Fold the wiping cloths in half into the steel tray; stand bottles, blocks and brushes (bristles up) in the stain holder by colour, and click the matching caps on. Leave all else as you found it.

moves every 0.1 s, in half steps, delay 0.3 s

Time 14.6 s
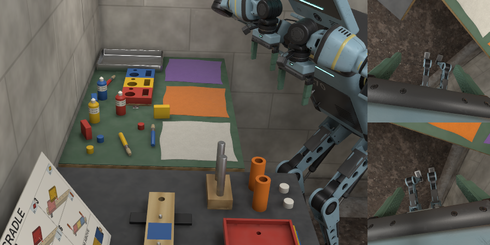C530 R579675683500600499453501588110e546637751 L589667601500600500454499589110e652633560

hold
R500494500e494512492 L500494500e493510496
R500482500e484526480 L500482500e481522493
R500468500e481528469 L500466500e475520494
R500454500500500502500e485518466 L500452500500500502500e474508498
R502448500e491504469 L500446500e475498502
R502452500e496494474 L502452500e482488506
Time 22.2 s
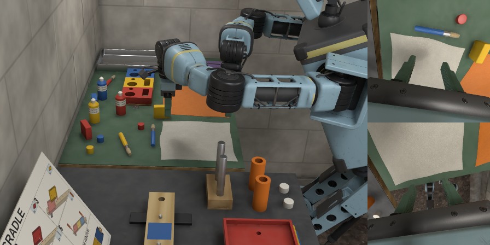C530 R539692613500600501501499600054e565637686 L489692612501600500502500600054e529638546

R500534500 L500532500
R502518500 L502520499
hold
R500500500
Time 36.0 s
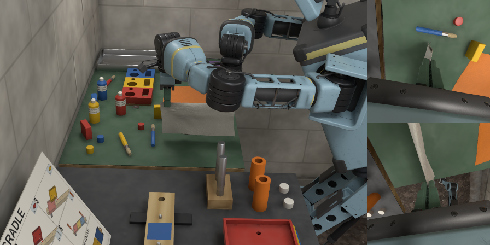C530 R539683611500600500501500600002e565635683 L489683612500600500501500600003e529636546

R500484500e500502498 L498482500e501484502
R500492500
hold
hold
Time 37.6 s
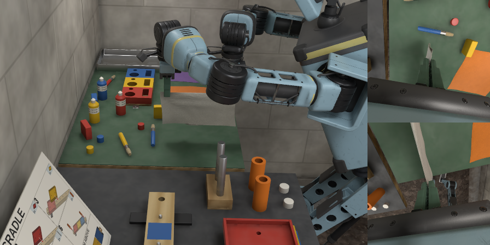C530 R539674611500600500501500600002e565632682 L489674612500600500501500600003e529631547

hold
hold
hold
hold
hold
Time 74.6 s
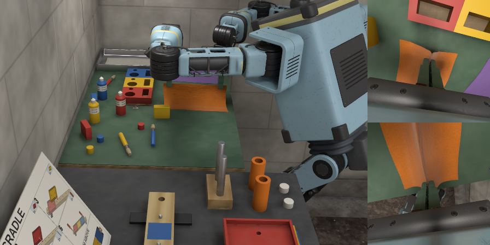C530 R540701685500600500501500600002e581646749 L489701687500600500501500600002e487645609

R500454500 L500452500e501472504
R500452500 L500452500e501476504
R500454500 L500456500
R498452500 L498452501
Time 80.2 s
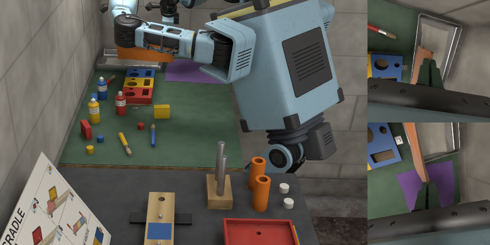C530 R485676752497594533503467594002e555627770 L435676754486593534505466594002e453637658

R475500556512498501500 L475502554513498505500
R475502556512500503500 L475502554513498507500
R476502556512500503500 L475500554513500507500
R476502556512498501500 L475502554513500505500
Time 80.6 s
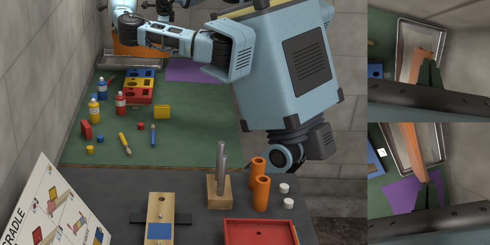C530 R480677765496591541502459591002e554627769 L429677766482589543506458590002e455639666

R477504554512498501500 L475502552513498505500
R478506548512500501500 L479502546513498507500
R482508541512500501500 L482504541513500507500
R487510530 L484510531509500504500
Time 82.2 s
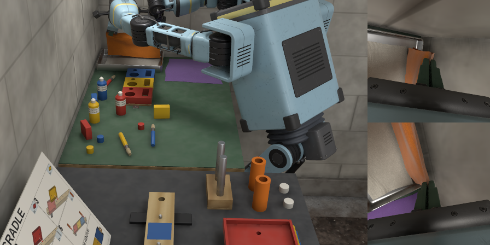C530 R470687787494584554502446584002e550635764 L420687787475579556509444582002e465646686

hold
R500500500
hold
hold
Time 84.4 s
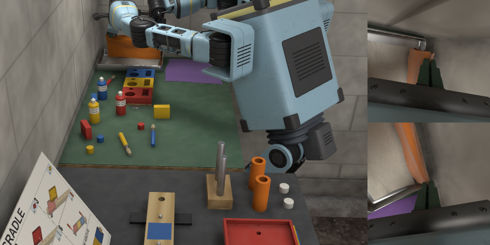C530 R471689785493584553503447585002e550636765 L420689786476580556509445583002e465647685

R500510475496498501500 L498510475495500497500
R500512475496500501500 L498514475495500497500
R500514475496500501500 L498514475495500497500
R500514475496500501500 L498514475495500497500
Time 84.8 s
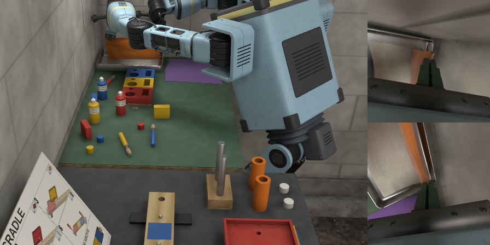C530 R470690780492586550503450586002e550636765 L420690781478582552507448585002e462648681

R499516477495500503500 L497516477
R501516478 L499518477496500499500
R501516480498500501500 L499520477495500497500
R501518480496500501500 L499520479495500497500
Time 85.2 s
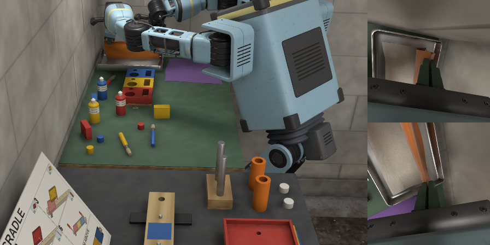C530 R470693775490587547504453588002e550637765 L419693776480585549506451587002e460648677

R500520482 L496520481497500497500
R500520482496498499500 L498520481496500499500
R500520482496498499500 L498522481494500499500
R500520482496500501500 L498522481
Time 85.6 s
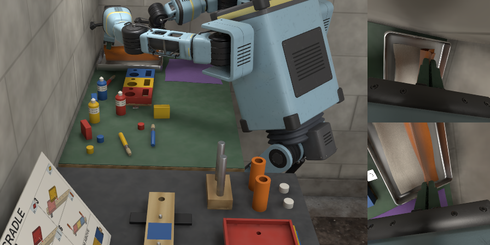C530 R470697771489589545504455589002e550639765 L419697771482587547505453588002e458650674

R500522484496500501500 L498522483497500497500
R499524485496500501500 L498524483495500497500
R499524485 L499524485495500497500
R501524488496500501500 L499524487494500499500
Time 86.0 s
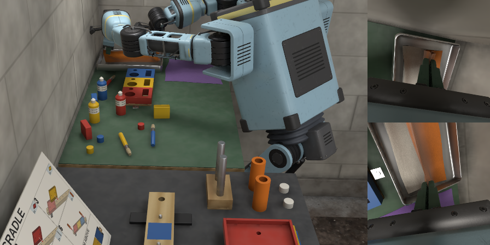C530 R470701767488590542504458591002e549641764 L419702767483588544505456590002e457651671

R501524488496500501500 L499524487494500499500
R500524490496500501500 L498526489495500497500
R500524492496500501500 L498526489495498497500
R500522492494500501500 L498522491494500499500
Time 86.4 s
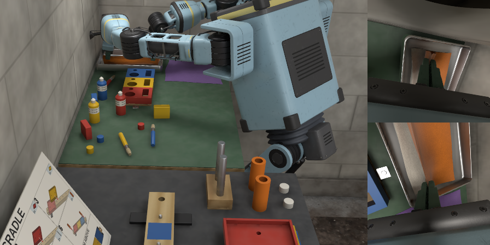C530 R469707763488591540504461592002e549644763 L419707764486590540504460591002e457653670

R499518494 L497516493494500499500
R501510496 L499510496
R500504498 L499506498
hold
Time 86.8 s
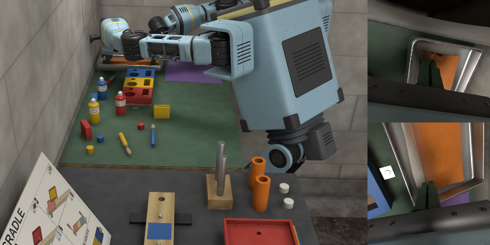C530 R469712761487592536504464593002e549647763 L419712762488592537504463593002e458655671

hold
hold
R502500500498500500516 L500500500500500500516
hold
hold
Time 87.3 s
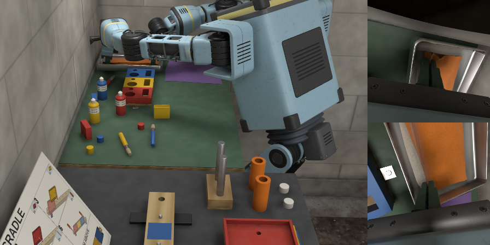C530 R469713761487592536504464593002e549648762 L418713761488593536503464593002e458656672

hold
hold
hold
hold
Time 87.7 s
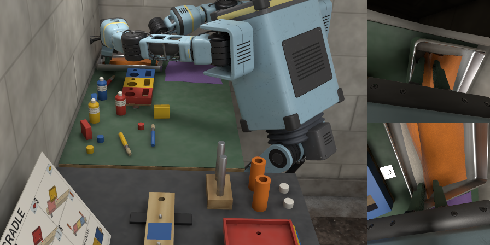C530 R469713761487593535504465594018e549648763 L418713761488593536503464593018e458656672

R498496500 L500496500
R500492498 L500492500
R500486498 L500486498
R500482498 L501482496
R501476496 L501474496
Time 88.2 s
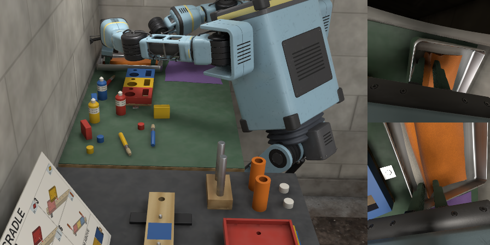C530 R469712761487593535504465594018e549648763 L418712761488593536503464593018e458656672

R503470495500500500536 L501468496500500500536
R503462495 L503462495
R502456492 L504456493
R502450492 L502450490
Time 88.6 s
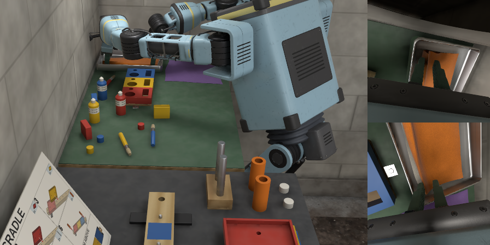C530 R469708760487593535504465594018e549646763 L419708761488592536503464593018e457654670

R504446491 L502448490
R504446491 L504446491
R504450493 L504450491
R502460492 L502460492
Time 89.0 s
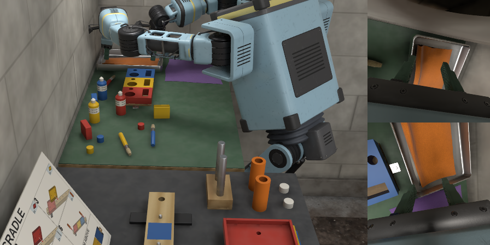C530 R470698759487593535504465594054e549640764 L419698759488592536503464593054e456649668

R501472494 L501470496
R499484498 L500484498
hold
hold
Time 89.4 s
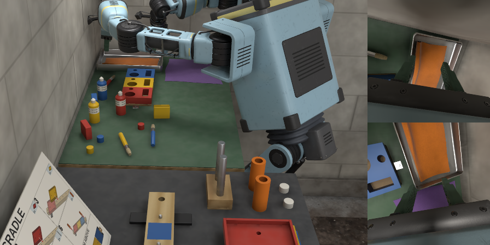C530 R471688757487593535504465594054e550634764 L420688757488592536503464593054e455645665

hold
hold
L500500500
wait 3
B496498499
B486494496
R504498499 B472488493
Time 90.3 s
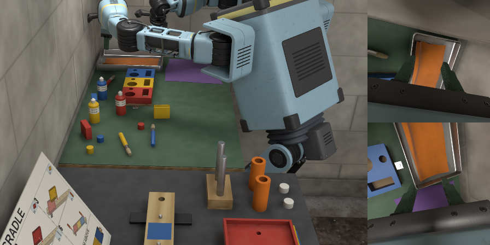C530 R471686757487593535504465594054e550633764 L420687757488593536503464593054e454644665

B459483490
R509494496 B451479488
B449479488
L500500500 B453480489
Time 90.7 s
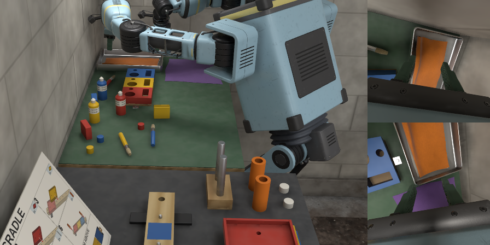C530 R477687756488593535505465594054e557633762 L426688757489593536504464593054e460644664

B463484490
B476490493
B490496497
hold
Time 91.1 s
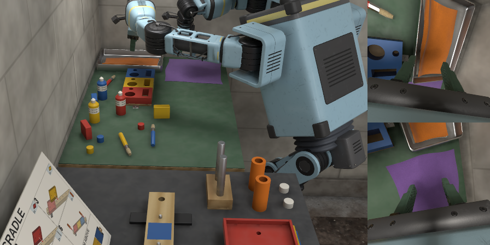C530 R502686750488593536508465593054e581633754 L452686753490592537508464593054e481644660

hold
hold
hold
hold
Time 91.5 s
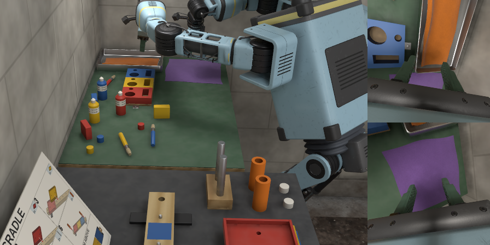C530 R510686748489593536509465593054e589633751 L459686752490592537509464593054e488644658

hold
hold
hold
hold
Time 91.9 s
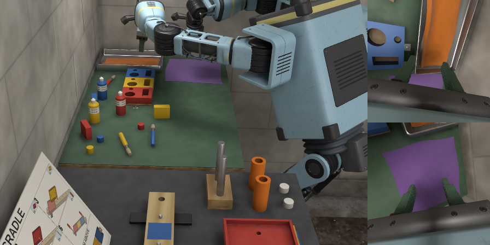C530 R509686749489593536509465593054e589633751 L459686752490592537509464593054e487644658

R508504502498500500500 L508502502498500500500
R518508504494500499500 L518508504494500499500
R531514507486500497500 L531514507486500497500
R545518511483500494500 L545520511482500496500
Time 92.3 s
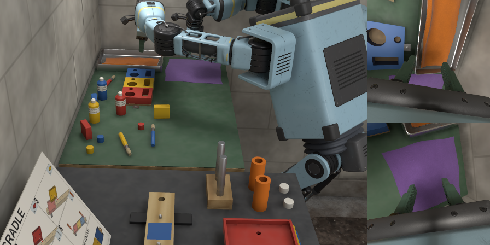C530 R509686749489593536509465593054e589633751 L459686752490593537509464593054e488644658

R555522513481502493500 L554522515481500495500
R556524513479502493500 L556524513479500493500
R556526513477500493500 L556524513477502493500
R556526513477500493500 L556526513477502494500
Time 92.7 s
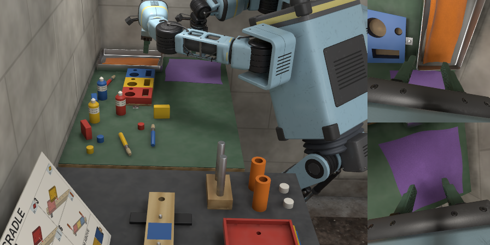C530 R516689750491596528508473596054e593635758 L465689753492595529508472596054e490643663

R557526511477500493500 L556524513477500494500
R553526510479500493500 L555526513479500495500
R545534509485500494500 L544534513484500496500
R535544508490500498500 L535544510490500498500
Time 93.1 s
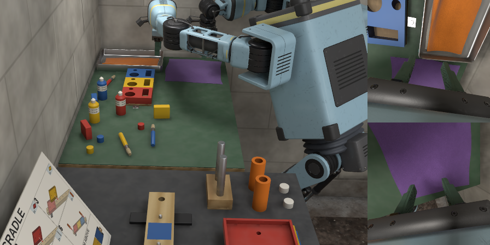C530 R528695753496599512508488599054e603639770 L477695756497599512508488599054e496644674

R523550507 L523550507
R517550508 L515550508
R512538503 L511538507
R506522501 L507522504
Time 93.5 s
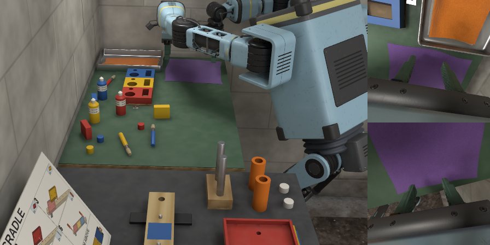C530 R538702755500600500507500600054e612645777 L488702759500600500508500600054e503647683

R502510500 L504510501
L500504500
hold
hold
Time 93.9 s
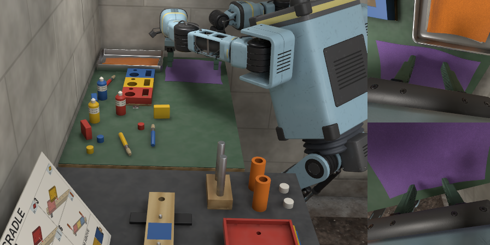C530 R541710756500600500508500600054e614649778 L490710760500600500508500600054e505651684

R500500500
hold
R498500501
hold
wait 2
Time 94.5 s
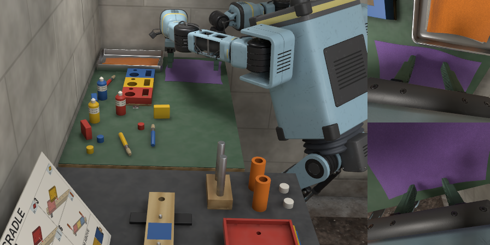C530 R541711756500600500508500600054e614649778 L490711760500600500508500600054e505651684

R500502500 L500502500
R501508502 L500506502
R501512504 L501510504
R501512504500502498500 L501512504
R501510504 L501512504
R500510502 L501512504
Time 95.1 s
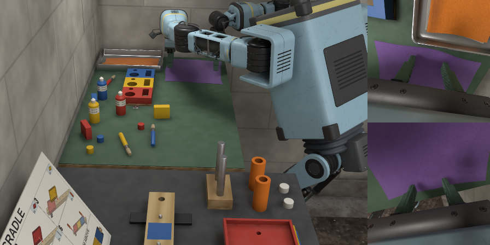C530 R541712756500600500508500600054e614650778 L490711760500600500508500600054e505652685

R500510502 L501510504
R501510502 L500510502
R501508502 L500508500
R500508500 L500508500
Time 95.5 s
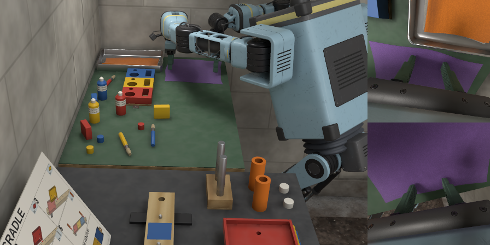C530 R541714757500600500508500600054e614651778 L490714761500600500508500600054e507653686

R500506500 L500506500
R500506500 L500506500
R500506500 L500506500
R500506500 L500506500
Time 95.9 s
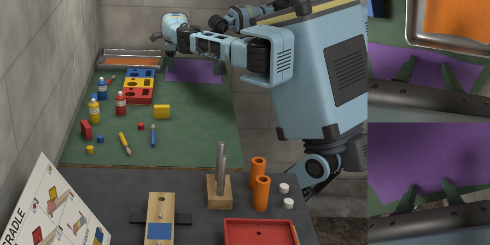C530 R541716757501600500508500600054e614652778 L490716762500600500508500600054e508654686

R500506500 L500506500
R500506500 L500506500
R500500500 L500500500
hold
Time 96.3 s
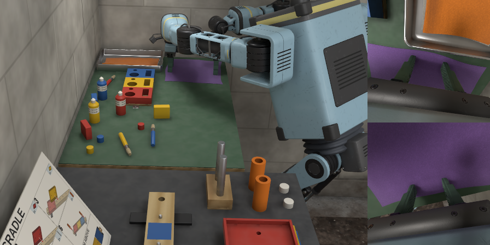C530 R541717757500600500508500600054e614653778 L490717762500600500508500600054e508654687

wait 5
R498502500 L500502500
R498504500 L500504500
R500506500 L500506500
hold
L500508500
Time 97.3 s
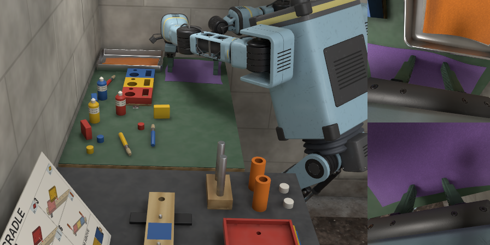C530 R541717757501600500508500600054e614653778 L490717762500600500508500600054e508654687

R500506500500500500494 L500508500500500498493
hold
R500508502
hold
R500506502500500500494 L500506502500500500495
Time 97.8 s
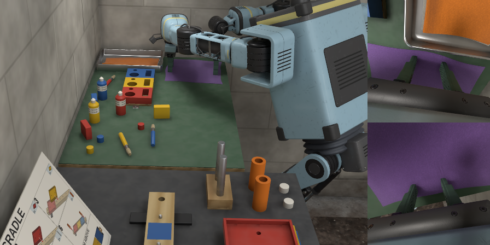C530 R541717757500600500508500600049e614653778 L490717761500600501508499600048e508654686

hold
R500508502500500500494 L500508500500502500494
hold
R500506502500500500494 L500506500498500500494
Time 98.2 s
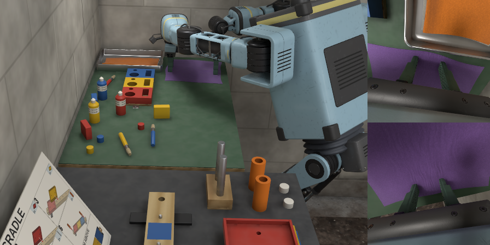C530 R541717757500600500508500600044e614653778 L490717762500600501508499600044e508655686

hold
R500506502500500500494 L500508502500500500494
hold
R500506502500500500494 L499508498500500498495
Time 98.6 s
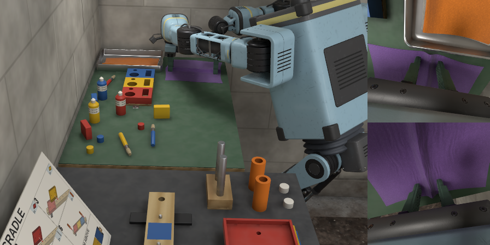C530 R541717757500600500508500600034e614653778 L490717762500600500508500600033e508654687

hold
R500508502500500498495 L498508500498500500494
hold
R500506500500500500493 L500508500500500500494
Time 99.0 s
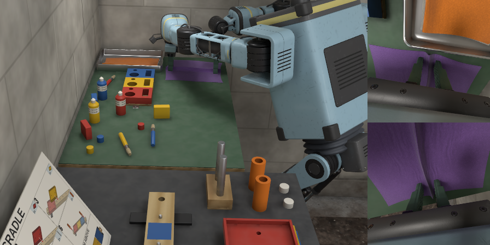C530 R541717757500600500508500600023e614653778 L490717762500600501508499600023e508655686

hold
R500508502500500500496 L498508500500500500495
hold
R501506502500500500497 L500506500498500500497
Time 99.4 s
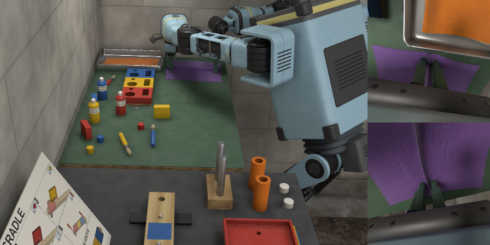C530 R541717757500600500508500600013e614653778 L490717762500600501508499600013e508654687

hold
R500508500 L500508500
hold
hold
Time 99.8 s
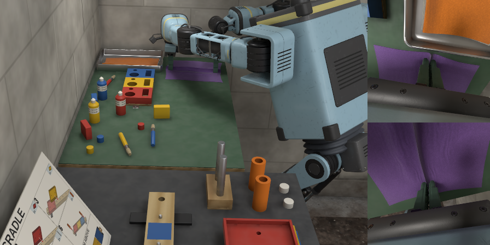C530 R541717757500600500508500600004e614653778 L490717762500600500508500600003e508654687

hold
hold
hold
R500506500
hold
hold
R500508500
hold
hold
hold
R500506500
hold
hold
R500508500
L500506500
hold
L500508500
R500506500
hold
hold
R500508500
hold
hold
hold
hold
R500506500
hold
hold
R500508500
hold
hold
hold
hold
R500506500
hold
hold
R500508500
hold
hold
hold
hold
R500506500
hold
R500508500
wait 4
R500506500
hold
hold
R500508500
hold
hold
hold
Re502520499
Re505532497
Re505534497
R500506500 L500506500
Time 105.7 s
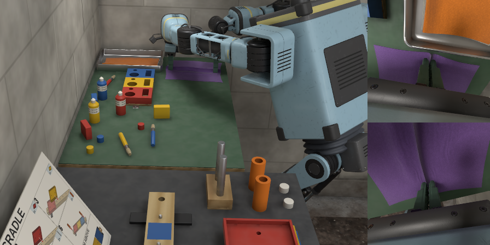C530 R541717757500600500508500600004e614653778 L490717762500600500508500600003e508654687

R500504500 L500504500
R500500500 L500500500
R500494500 L500496500
R500490500500500500495 L500490502
